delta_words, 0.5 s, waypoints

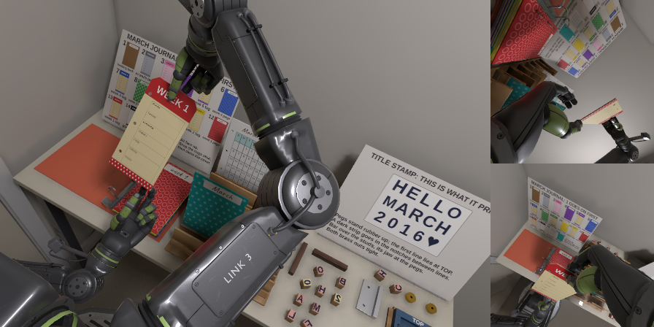R -58 421 490, -43 85 -31, 34 46 82, 0, tips 15 41 123, 24 52 125, 6 52 125, -10 43 56, -22 42 51. L -110 620 381, 36 -85 38, -33 -50 -80, 32, tips 15 -23 124, 23 -70 125, 6 -70 125, -10 -40 66, -21 -39 60. Base. Camera 824, 15 77 62, 98 -19 0

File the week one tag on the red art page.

R right 0 open 1t505532482i495482491m499484490r500499500l501499500 L right 11 up 31 away 1 tipnear 4 tipleft 2 close 14t500493500i500505500m500510500r500500500l500500500 B500500500
